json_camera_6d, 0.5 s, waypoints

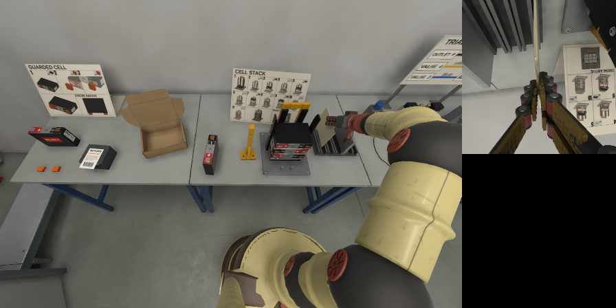R 498 -166 922, -3 -22 97, -100 -7 -5, 2. Base. Camera 896, 0 -50 -86
{"arm": {"position": [0.498, -0.166, 0.922], "rotation": [-0.079, 0.973, 0.218, -0.996, -0.070, -0.050], "gripper": 0.002}, "base": [0.000, 0.000, 0.000]}

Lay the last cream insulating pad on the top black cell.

{"arm": {"position": [0.528, -0.258, 0.849], "rotation": [-0.552, 0.758, 0.348, -0.818, -0.411, -0.402], "gripper": 0.000}, "base": [0.000, 0.000, 0.000]}
